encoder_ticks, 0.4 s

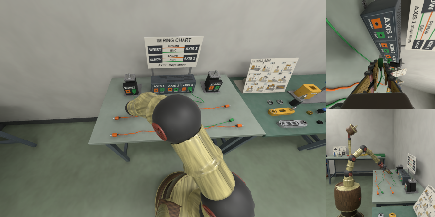R joints -55 20 25 92 -76 69 39, 579 353 99, 79 -45 -41, 40 -14 91, 15. Torso joints 39. Camera 46 216 702, 58 16 -80, 26 -96 0
1418,2270,2335,3096,1181,2833,2493,15,39

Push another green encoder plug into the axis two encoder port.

1475,2402,2357,2993,1092,2983,2606,0,39
